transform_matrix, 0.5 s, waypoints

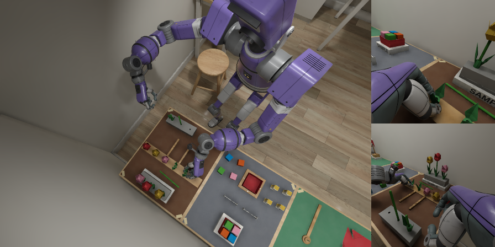R 477 -230 167, -28 41 -87, 83 56 0, 9, tips 18 30 107, 18 64 108, 7 43 74, -10 40 66. L 598 135 23, 61 -27 -74, -40 -91 0, 4, tips 15 -32 124, 16 -57 125, 7 -44 72, -10 -40 63. Base. Camera 601 190 998, -19 -26 -95, -74 67 -4
right matrix: -0.488 0.826 -0.283 0.477 0.716 0.564 0.411 -0.230 0.499 -0.002 -0.867 0.167; gripper: 0.009; thumb: 0.018 0.030 0.107; index: 0.018 0.064 0.108; middle: 0.007 0.043 0.074; ring: -0.010 0.040 0.066
left matrix: 0.677 -0.404 0.615 0.598 -0.296 -0.915 -0.275 0.135 0.673 0.004 -0.739 0.023; gripper: 0.004; thumb: 0.015 -0.032 0.124; index: 0.016 -0.057 0.125; middle: 0.007 -0.044 0.072; ring: -0.010 -0.040 0.063
base: 0.000 0.000 0.000

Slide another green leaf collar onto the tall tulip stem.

right gripper: 0.008; middle: 0.007 0.043 0.073
left matrix: 0.674 -0.414 0.612 0.598 -0.308 -0.910 -0.276 0.135 0.671 -0.002 -0.741 0.029; gripper: 0.000; thumb: 0.016 -0.043 0.121; index: 0.018 -0.048 0.121; middle: 0.006 -0.044 0.067; ring: -0.010 -0.040 0.059
